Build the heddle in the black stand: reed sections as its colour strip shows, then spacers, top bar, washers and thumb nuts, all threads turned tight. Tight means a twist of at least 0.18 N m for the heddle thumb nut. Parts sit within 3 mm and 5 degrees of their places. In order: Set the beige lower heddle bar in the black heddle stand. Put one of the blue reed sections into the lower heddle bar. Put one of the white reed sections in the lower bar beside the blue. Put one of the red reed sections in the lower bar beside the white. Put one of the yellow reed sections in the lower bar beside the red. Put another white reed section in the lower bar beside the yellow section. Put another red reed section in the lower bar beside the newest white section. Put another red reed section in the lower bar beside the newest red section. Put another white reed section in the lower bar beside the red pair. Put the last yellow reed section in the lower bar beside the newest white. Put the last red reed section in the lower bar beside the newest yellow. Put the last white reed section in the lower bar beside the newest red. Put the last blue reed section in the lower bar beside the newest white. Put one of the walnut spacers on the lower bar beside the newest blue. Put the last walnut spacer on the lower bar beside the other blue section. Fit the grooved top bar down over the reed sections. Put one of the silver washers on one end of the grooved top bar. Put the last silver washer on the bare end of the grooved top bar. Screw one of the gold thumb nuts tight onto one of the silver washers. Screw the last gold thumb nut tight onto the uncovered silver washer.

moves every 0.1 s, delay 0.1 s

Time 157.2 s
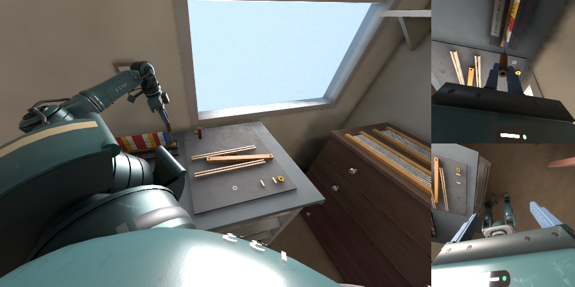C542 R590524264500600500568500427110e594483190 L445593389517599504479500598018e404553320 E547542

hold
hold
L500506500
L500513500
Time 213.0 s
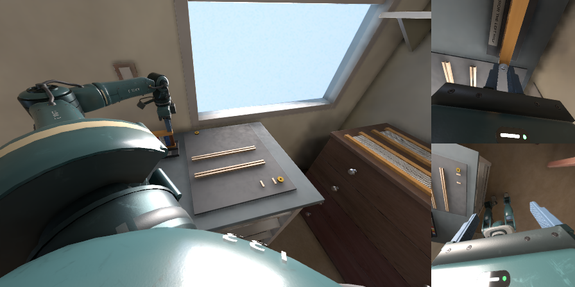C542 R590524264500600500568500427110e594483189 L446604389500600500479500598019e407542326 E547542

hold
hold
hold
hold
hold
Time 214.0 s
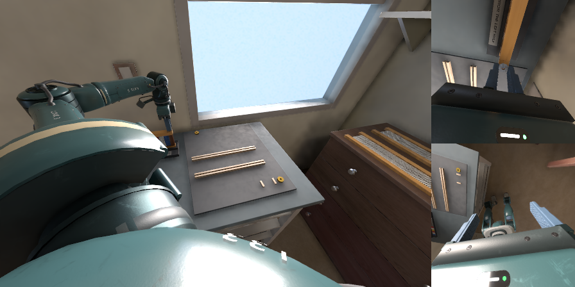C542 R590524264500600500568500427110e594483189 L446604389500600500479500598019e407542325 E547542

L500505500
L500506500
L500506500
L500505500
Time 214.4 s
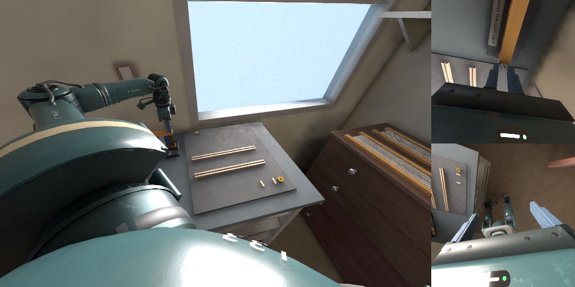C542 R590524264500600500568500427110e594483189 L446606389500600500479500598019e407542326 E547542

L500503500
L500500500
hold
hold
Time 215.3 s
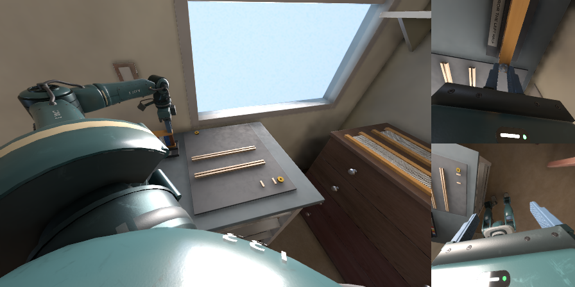C542 R590524264500600500568500427110e594483189 L446606389500600500479500598024e407542326 E547542

hold
hold
hold
L500493499
L503486498
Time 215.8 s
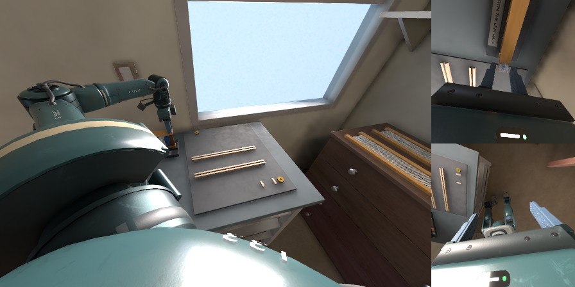C542 R590524264500600500568500427110e594483189 L446605389500600500479500598030e407542325 E547542

L512483495500499500500
L523484492500498500512
L535493487500497500500
L546503482500496500500
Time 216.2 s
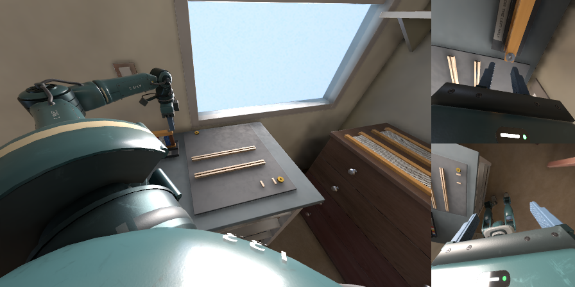C542 R590524264500600500568500427110e594483189 L455599386500600500477500597042e408541327 E547542

L551509479500496500500
L551510479500496500500
L552510479500496500500
L551510480500496500500
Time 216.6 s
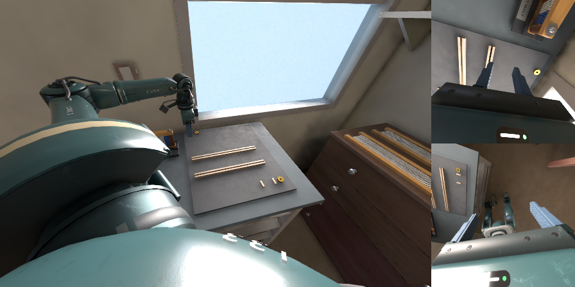C542 R590524264500600500568500427110e594483189 L476603377499600500471500596042e415542334 E547542

L552510479500496499500
L552509479500496499500
L551509480500495500500e534501521
L553510479500496500500e540500521
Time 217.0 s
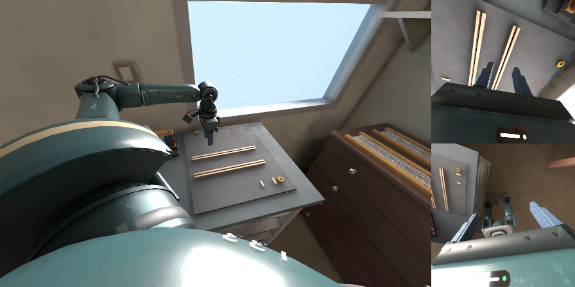C542 R590524264500600500568500427110e594483189 L499607368500600500465500594042e429543342 E547542

L552510479500496499500
L551510479500496499500
L551509480500496500500
L552510479500496500500
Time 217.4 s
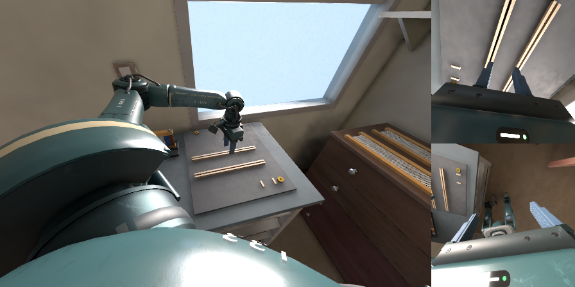C542 R590524264500600500568500427110e594483189 L521611359500600500459500591042e447545349 E547542

L553510479500495499500
L552510480500495499500
L551509480500496500500e552505500
L552509479501496500500e554505496
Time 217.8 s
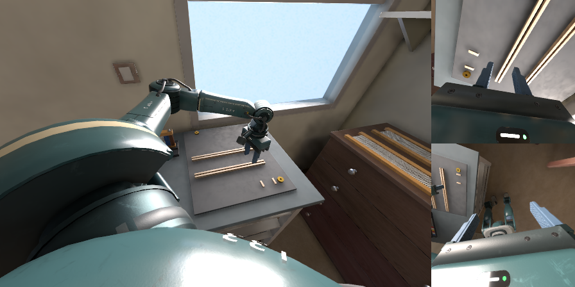C542 R590524264500600500568500427110e594483189 L543616349500600499453500588042e469548351 E547542

L552509479501496499500e553507492
L551510479500496499500e552509488
L545513482500496499500e546509486
L538515484500497499500
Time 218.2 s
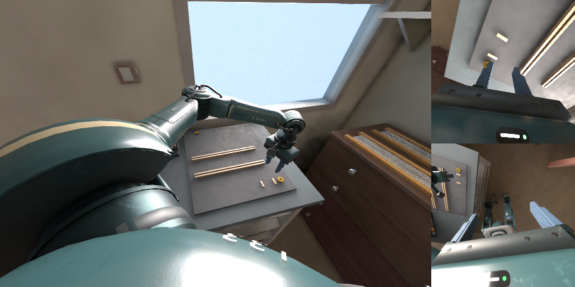C542 R590525264500600500568500427110e594483189 L564621341500600500448500585042e491551346 E547542

L523515491
L511514496
L503509499
hold
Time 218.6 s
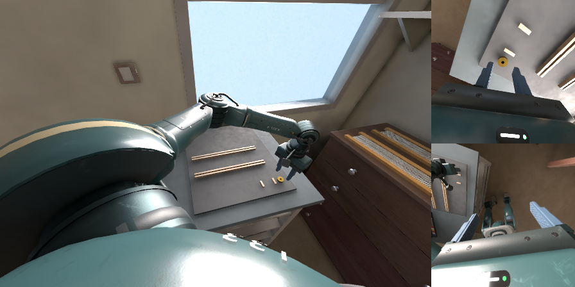C542 R590524264500600500568500427110e594483189 L571626338500600500447500585042e498554343 E547542

hold
hold
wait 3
L500504500
L500510500
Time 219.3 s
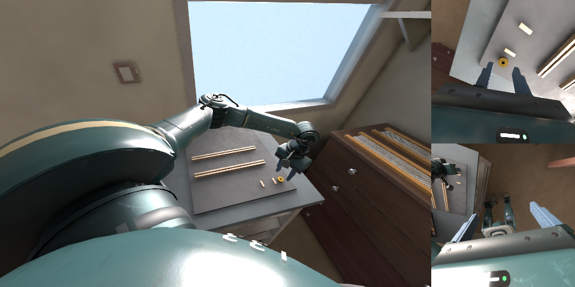C542 R590524264500600500568500427110e594483189 L571626338500600500447500585042e498555343 E547542

L500517500
L500521501
L500518501
L500513500
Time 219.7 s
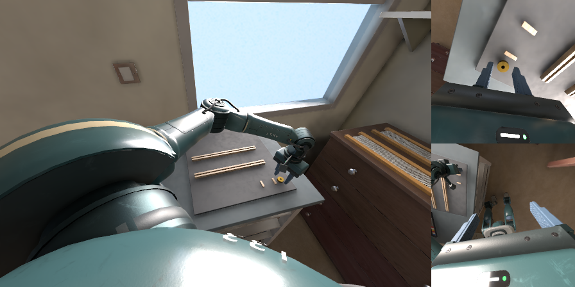C542 R590524264500600500568500427110e594483189 L571634338500600500447500585042e499558342 E547542

L500506500
hold
hold
L500500500500500500460
L500500500500500501460
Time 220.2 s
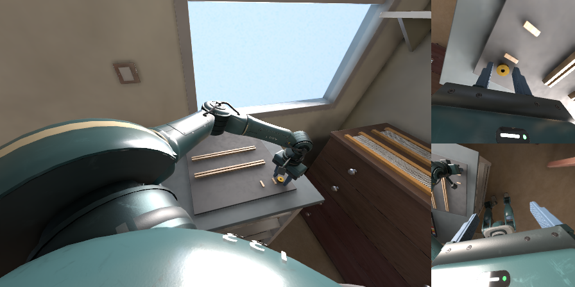C542 R590524264500600500568500427110e594483189 L571636338500600500447500585042e499559341 E547542

L500500500500500500460
hold
L500500500
L500500500500500500466
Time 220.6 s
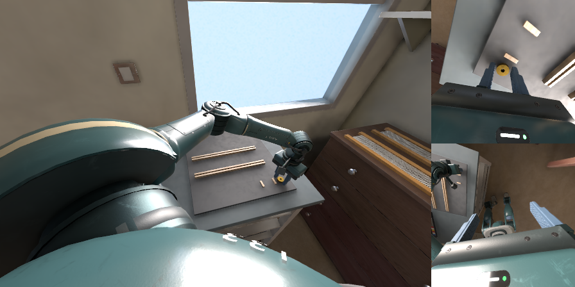C542 R590524264500600500568500427110e594483189 L571636338500600500447500585026e499559341 E547542

hold
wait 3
L499494500
L497487500500499500500
L487480502500495500500
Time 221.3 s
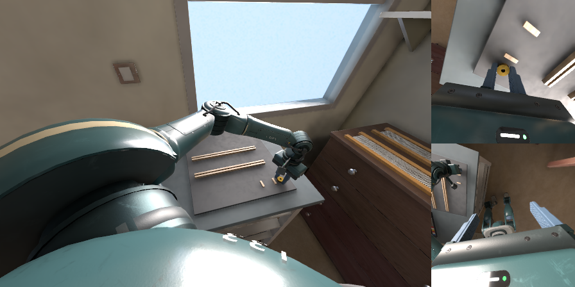C542 R590524264500600500568500427110e594483189 L571634338500600500447500585025e498558342 E547542

L474477505500490500500
L460481508500486500500
L451487509500483501500
L448490509499482501500
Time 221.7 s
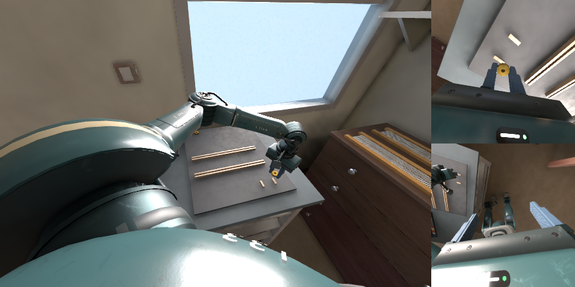C542 R590524264499600500568500427110e594483189 L558626341501600501434500575025e482553349 E547542

L447490509499481500500
L447490509500481500500
L447490509500482501500
L448491509500482501500
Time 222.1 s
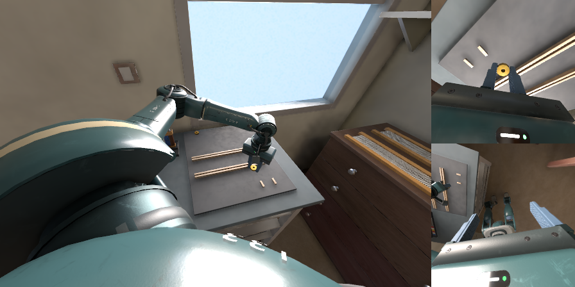C542 R590524264499600500568500427110e594483189 L535622345501600500416500554025e459550351 E547542

L447491509500481500500
L447490509500481500500
L447490509499482501500
L448491509499482501500
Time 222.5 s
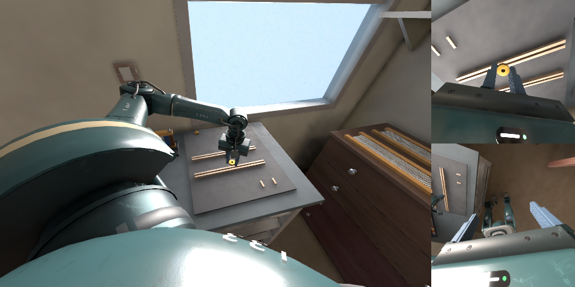C542 R590524264499600500568500427110e594483189 L512617349501600500404500528025e436546346 E547542

L448491510500482500500
L448490509500482500500
L448490509500482501500
L448491509500482501500
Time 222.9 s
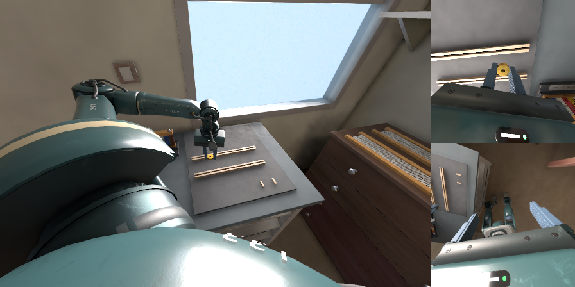C542 R590524264499600500568500427110e594483189 L490613353501600500400501501025e416542334 E547542

L448491509500482500500e464493466
L448490509500482500500e466496464
L447490509500481500500e471498463
L446490509500481501500
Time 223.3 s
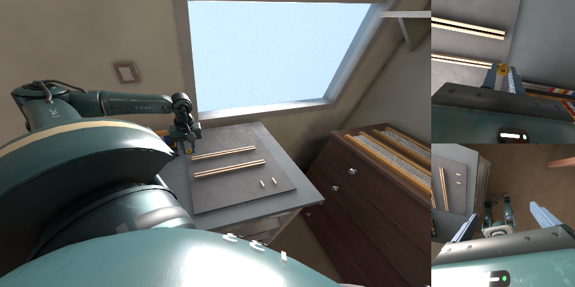C542 R590524264499600500568500427110e594483189 L467609357501600500403501474025e401540318 E547542

L447490509500482501500
L447490510500482500500
L448490509500481500500e487499472
L447490509500481501500e490500476
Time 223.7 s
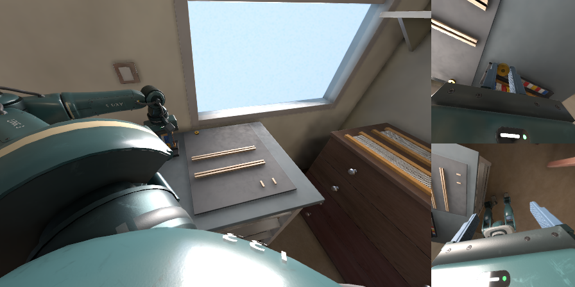C542 R590524264500600500568500427110e594483189 L444605361500600500414501449025e393538304 E547542

L447490509500482501500e492501479
L447491509500482500500
L448491509500481500500
L448490509500481501500
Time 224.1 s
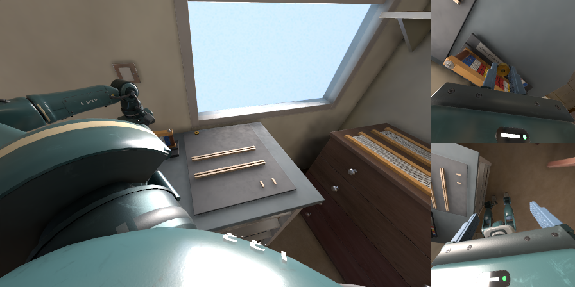C542 R590525264500600500568500427110e594483189 L422601365501600500431500427025e391538296 E547542

L447490509500482501500e498500493
L448490509500482500500
L447490509500482500500
L448490509500482501500
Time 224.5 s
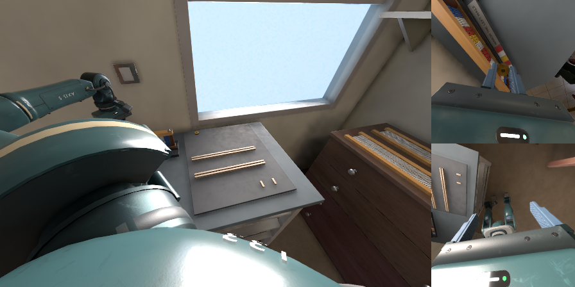C542 R590525264500600500568500427110e594483189 L399596369501600500454500411025e390538295 E547542

L449490509501482501500e502501509
L453491509501483501500
L458493508500485501500
L469495506500489501500
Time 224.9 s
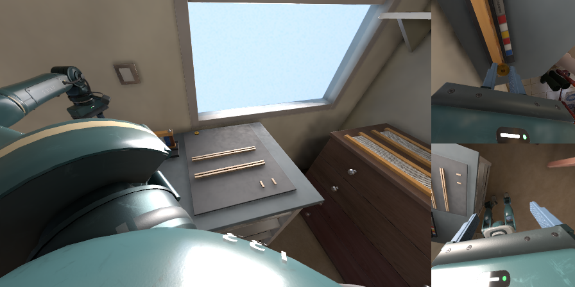C542 R590525264500600500568500427110e594483189 L378593373501600500478500402025e392538300 E547542

L481496504500494501500
L492498502500497501500
hold
hold
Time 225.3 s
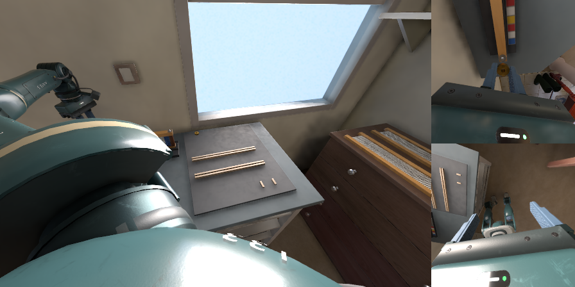C542 R590525264500600500568500427110e594483189 L371592374500600500487500401025e393538302 E547542

hold
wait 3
Re498505501 L500505500e500507500
L500511501
L500518501
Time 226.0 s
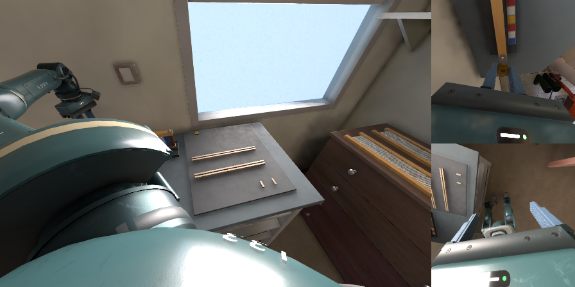C542 R590524264500600500568500427110e594483190 L371592374500600500487500401025e393538302 E547542

L500521501
L500520500
L500514500
L501507500
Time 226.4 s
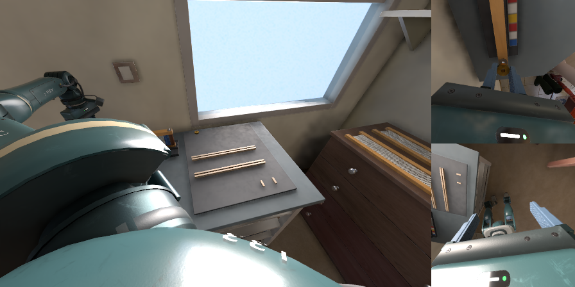C542 R590524264500600500568500427110e594483189 L371600374500600500487500401025e393540303 E547542

hold
hold
hold
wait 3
L499501500
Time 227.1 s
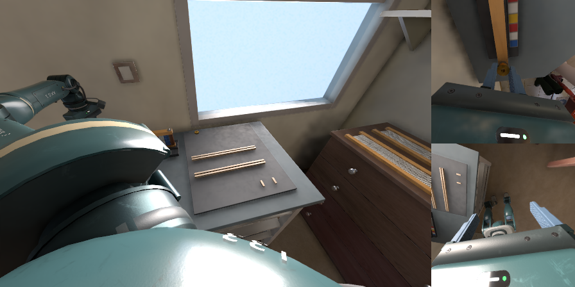C542 R590524264500600500568500427110e594483190 L371601374500600500487500401025e393540303 E547542

L499503500
L500505501
L500505501
L500505500
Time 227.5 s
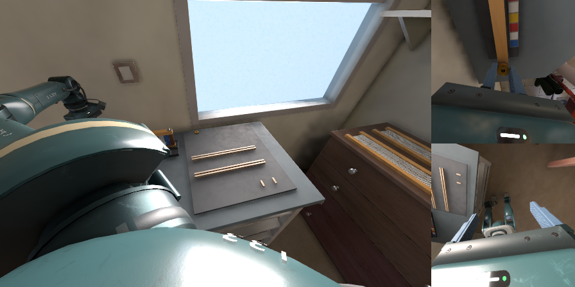C542 R590524264500600500568500427110e594483189 L371603375500600500487500401025e393541303 E547542

L500504500
L500500500
hold
hold
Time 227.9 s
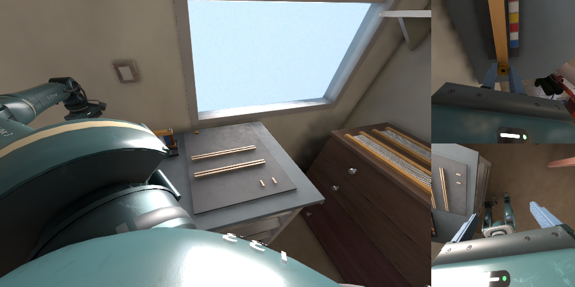C542 R590524264500600500568500427110e594483189 L371603375500600500487500401025e393540303 E547542

hold
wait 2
L500500500500512500500
L500500500500525500500
L500500500500539500500
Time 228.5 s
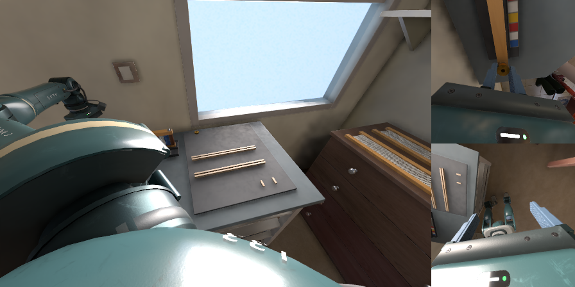C542 R590524264500600500568500427110e594483190 L371603375500600500476500403025e393540303 E547542

L500500500500550500500e499502500
L500500500499555500500
L500500500499556500500
L500500500499557500500e499502500
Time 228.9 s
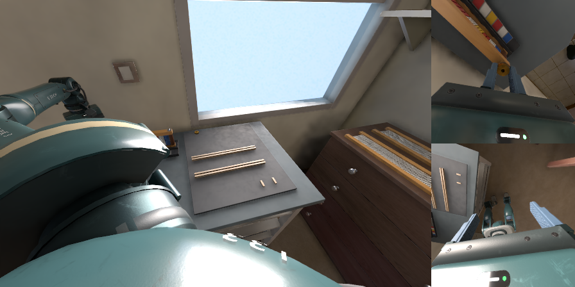C542 R590524264500600500568500427110e594483190 L371603375500600500417500444025e393540303 E547542

L500500500499556500500
L500500500499556500500
L500500500499556500500e499501499
L500500499499556500500
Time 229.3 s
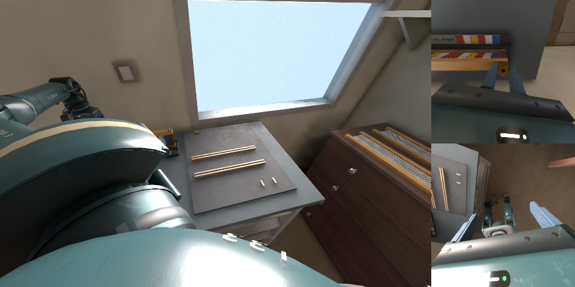C542 R590524264500600500568500427110e594483190 L371603375500600500403500522025e393541303 E547542

L500500500499556500500
L500500500499556500500e499501500
L500500500499556501500
L500500499499557501500
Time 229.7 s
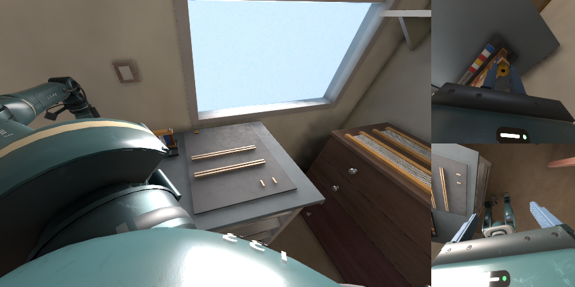C542 R590523264500600500568500427110e594483190 L371603375500600500450500587025e393541303 E547542

Re500499500 L500500500499557500500e500502500
L500500500499557500500
L500500500499555500500
L500501499499555500500e501501500
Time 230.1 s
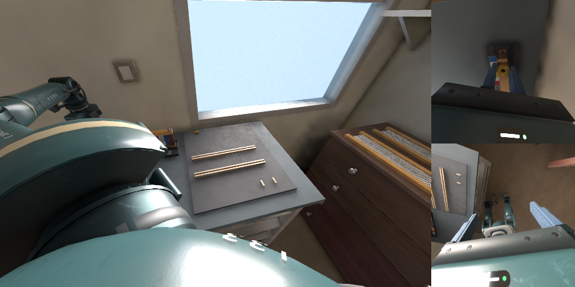C542 R590523264500600500568500427110e594483190 L371603375500600500531500595025e393542303 E547542

L500501499499555501500
L500501500499545501500
L500501500499532501510
L500501500499518501508
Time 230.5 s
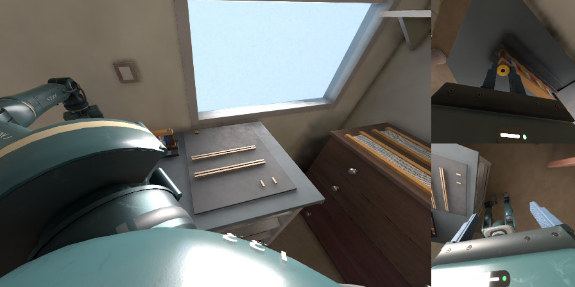C542 R590524264500600500568500427110e594483190 L371603375501600501585499552025e393542303 E547542

hold
hold
L500501500499500501500
hold
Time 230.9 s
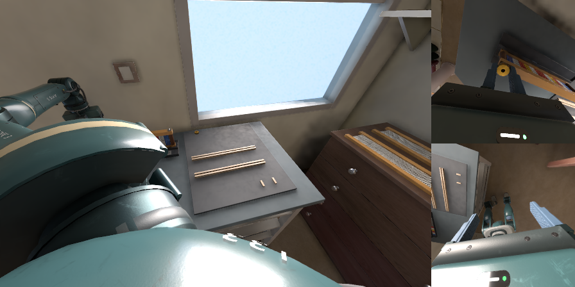C542 R590524264500600500568500427110e594483190 L371603375501600501590499543027e393542303 E547542

L500500500
hold
L500499500500498500500
L500500500500488500500e500502501
